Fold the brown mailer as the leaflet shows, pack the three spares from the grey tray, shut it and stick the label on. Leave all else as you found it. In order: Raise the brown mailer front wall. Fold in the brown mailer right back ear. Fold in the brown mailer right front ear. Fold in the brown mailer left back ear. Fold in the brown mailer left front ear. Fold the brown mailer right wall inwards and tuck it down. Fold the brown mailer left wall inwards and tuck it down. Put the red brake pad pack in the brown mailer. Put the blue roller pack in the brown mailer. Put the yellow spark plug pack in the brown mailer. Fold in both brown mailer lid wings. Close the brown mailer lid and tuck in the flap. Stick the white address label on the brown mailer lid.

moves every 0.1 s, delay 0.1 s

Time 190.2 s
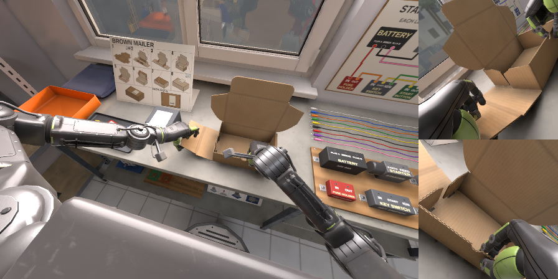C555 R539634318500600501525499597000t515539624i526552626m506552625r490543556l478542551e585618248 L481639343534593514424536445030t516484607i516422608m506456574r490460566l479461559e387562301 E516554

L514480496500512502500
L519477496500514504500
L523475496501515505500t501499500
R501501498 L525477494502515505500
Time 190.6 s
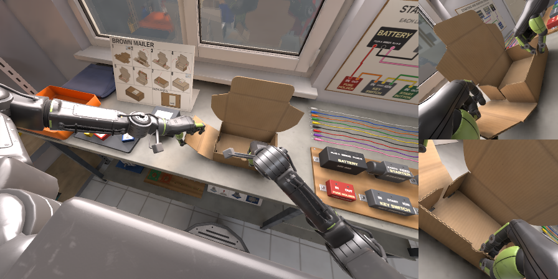C555 R539634318500600501525499597000t516539624i526552626m506552625r490543556l478542551e585618248 L487631342533594508414534461030t516484607i516422608m506456574r490460566l479461559e391552307 E516554

L526480492503515505500t500499500
L527483492503514505500
L528486491503511505500
L529489490503507505500
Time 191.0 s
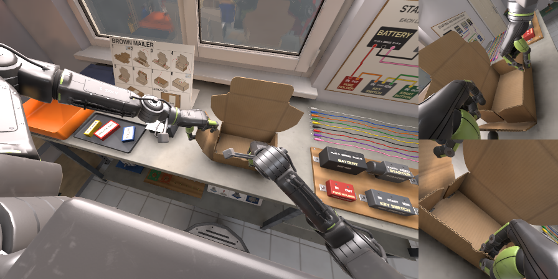C555 R539634318500600500525500597000t516539624i526552626m506552625r490543556l478542551e585618248 L497623339528596505406528483030t517484607i516422608m506456574r490460566l479461559e403539315 E516554

L529492490504503503500
Ri493483493m500495498 L529495491504500501500
L528498491504499501500t499500499
L527500491505498501500e533491510
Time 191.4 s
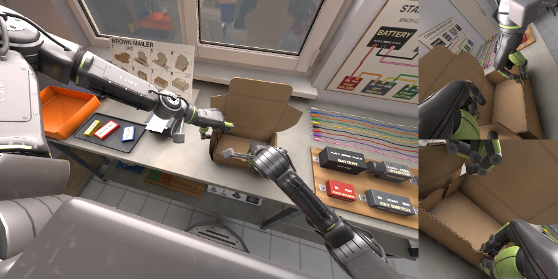C555 R539634318500600500525500597000t516539624i525552626m506552625r490543556l478542551e585618248 L509619335523597508404524490030t516484607i516422608m506456574r490460566l479461559e416531321 E516554

Ri496482491m499494497 L524503492505498500500e530495509
L520504494504499500500
L512503496503500500500
hold
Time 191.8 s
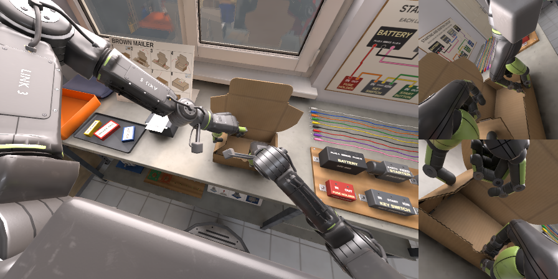C555 R539635318500600500525500597000t513539623i522551626m506552625r490543556l478542551e585618248 L519621333522596515403524489030t515484607i516422608m506456574r490460566l479461559e429529325 E516554

Lt501500500
Rt504525489
hold
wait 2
L496498500499500500500t502500500
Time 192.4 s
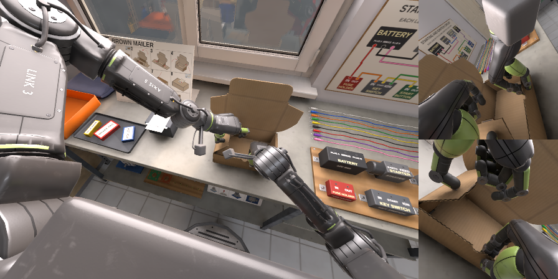C555 R539635318500600500525500597000t514539623i522551626m505552625r490543556l478542551e585618248 L520621332522596517404524490030t515484607i516422608m506456574r490460566l479461559e430529325 E516554

L485495503497500500500
L472494507495501499500
L462497510493502498500
L458502512493500498500
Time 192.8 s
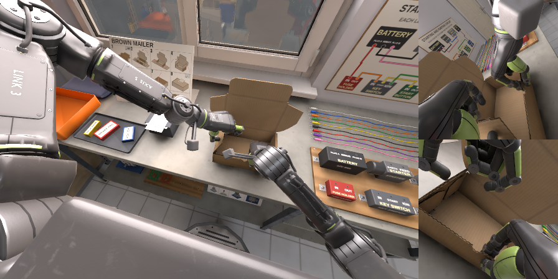C555 R539635318500600500525500597000t514539624i522551626m505552625r490543556l478542551e584618248 L514620334523597512403524489030t517484607i516422608m506456574r490460566l479461559e422530323 E516554

L459508512494495496500
L461513511495489494500
L466517509497485494500t499500500
L471517504498485495500
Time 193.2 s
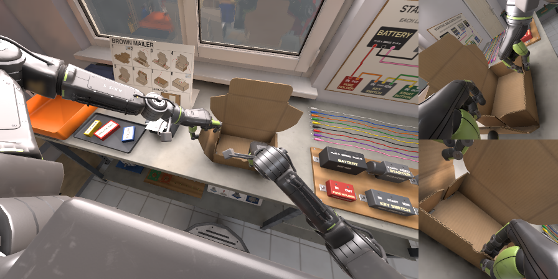C555 R539635317500600500525500597000t514539624i522551626m505552625r490543556l478542551e585618247 L496623339528596504406529480030t517484607i516422608m506456574r490460566l479461559e402540315 E516554

L479512492498490497500
L486507481499494499500
L491502475
L494500472502498500500t499505506i499493509
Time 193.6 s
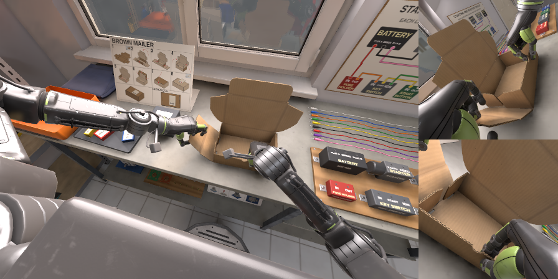C555 R539635318500600500525500597000t514539624i522551626m505552625r490543556l478542551e585618248 L487629337532594507413533464030t516484607i516422608m506456574r490460566l479461559e390549306 E516554

L495500470508495500500t500509514i499485518
L495501469513493500500t499508511i499493509
L491499475515491501500t499511511i500493507
L487499482516490501500t500510506i500495502e485519475
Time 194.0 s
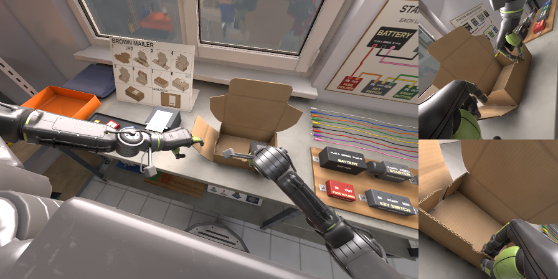C555 R539635318500600500525500597000t514539624i522551626m505552625r490543556l478542551e585618248 L483629325532593519415537462044t516492619i515410623m506456574r490460566l479461559e384554298 E516554

L483499489516491500500i500493503
L480499494516491500500t502504501
L480499497516491500500t500502500
L479499498516491500500t499501500e495507487
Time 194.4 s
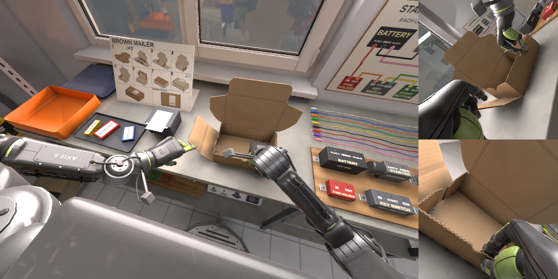C555 R539634318500600500525500597000t514539624i522551626m505552625r490543556l478542551e585618248 L476629321527585545421547460057t516502625i515404625m506456574r490460566l479461559e378559288 E516554

L479499498516491500500
L482500497514492500500
L491499498507496500500
hold
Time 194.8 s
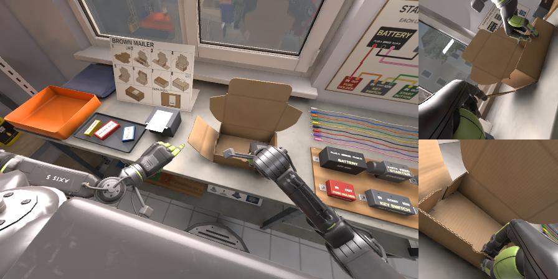C555 R539634318500600500525500597000t514539624i522551626m505552625r490543556l478542551e585618248 L467628321520572567427556462058t515503625i515404626m506456574r490460566l479461559e376562285 E516554

hold
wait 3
Lt500501500i502498500m500500507
Lt500505500i505494500m499495526
Lt500508499i507492499m499471545
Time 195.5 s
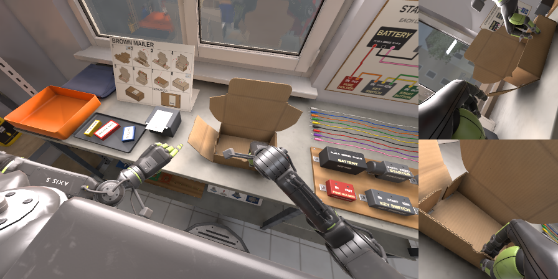C555 R539634318500600500525500597000t514539624i522551626m505552625r490543556l478542551e585618248 L466628321520571568427557462058t515503625i515404626m506456576r490460566l479461559e376562285 E516554

Lt500508499i507493499m500448542
Lm501448524
Lm501464506
Lm501483500
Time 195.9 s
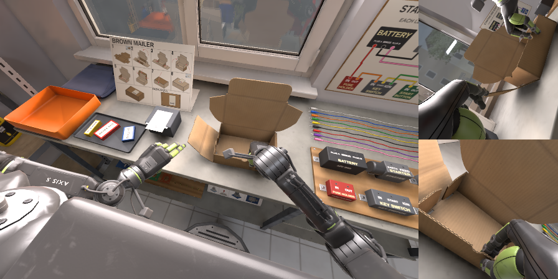C555 R539634318500600500525500597000t514539624i522551626m505552625r490543556l478542551e585618248 L466628321520571568427557462094t515512623i523395625m505411626r490460566l479461559e376562285 E516554

hold
L501501499t500491501i500508501m500509499
L502504500500499500500t500490501
L503507501500498500500t500491501i500507501m500510500
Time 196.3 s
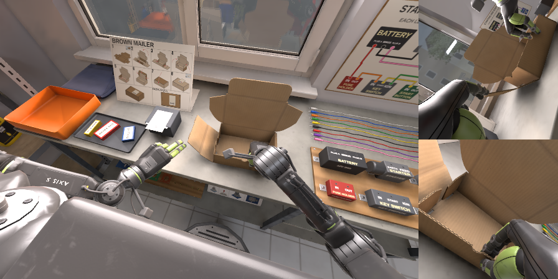C555 R539634318500600500525500597000t514539624i522551626m505552625r490543556l478542551e585618248 L466628321520571568427557462096t515510623i524396625m506397626r490460566l479461559e376563285 E516554

L503508502t500495500i500505500
L503508502500499501500t500496500i500502500m500502500
L503508501500498501500t500498500
L503508501i500501500
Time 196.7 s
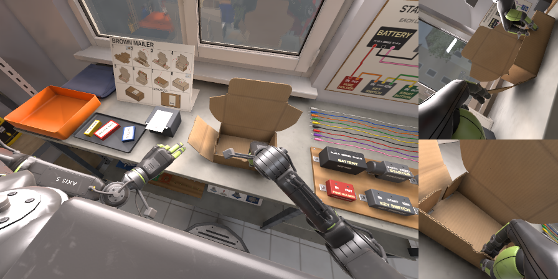C555 R539634318500600500525500597000t514539624i522551626m505552625r490543556l478542551e585618248 L467632322518571568428557460079t515500624i524405626m506406625r490460566l479461559e379566288 E516554

L503508501500499500500i500502500
L503507504500499500500
L504503512500499500500
Ri497483492 L506499517
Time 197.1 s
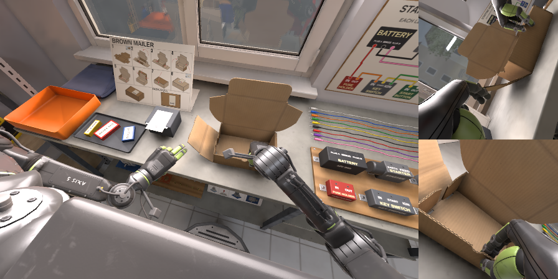C555 R539634318500600500525500597000t514539624i522551626m505552625r490543556l478542551e585618248 L468636324516571569428556459078t515499624i524406625m506407625r490460566l479461559e381569292 E516554

L507497516
L508494511499500500500t500497500m500501500
L510489505497501502500t500493500i500503500m500504500r500500499l500500499
L513483500494502504500t500498500i501500500m500501500r500501500l501500500
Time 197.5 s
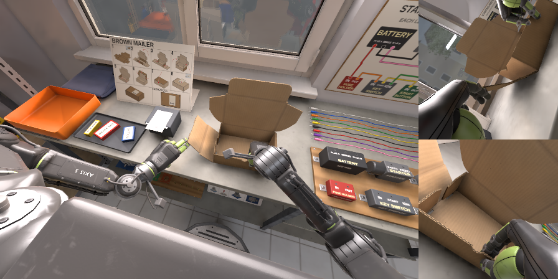C555 R539634318500600500525500597000t514539624i522551626m505552625r490543556l478542551e585618248 L471635330516572568429556458077t515499624i524407625m506407625r490460566l479461559e383569294 E516554

L516480499491504506500t500492500i500504500m500504500r500500499
L519479499490506507500t500488500i500506500m500507500r500500497l501500497
L522480498489507508500t501484499i499509500m500509499l501500497
L522482497488508507500t500502500i500503500m500502500r500500499l500500499
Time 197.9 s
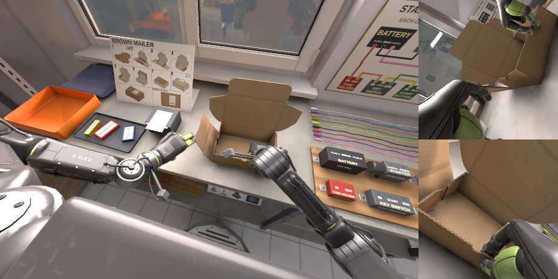C555 R539634318500600500525500597000t514539624i522551626m505552625r490543556l478542551e585618248 L477628330513580558422545457063t515490624i524411626m506412625r490460565l479461559e383565295 E516554

L517487498491508506500r500500502l500500502
L514491499493507505500
L512493499494506505500i500498500r500500502l500500502e510487514
L513493499495507505500t500499500i500500499m500501500
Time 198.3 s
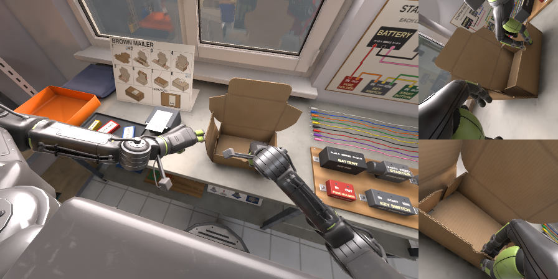C555 R539634318500600500525500597000t514539624i522551626m505552625r490543556l478542551e585618248 L485622329511589545413531461061t515491624i524415626m506414625r490460565l479461558e386559301 E516554

L513495500494508504500t500499500
L513496500494508502500i500501500
L513496500494508501500m500501500
L513496500494508501500t500499500i500501500
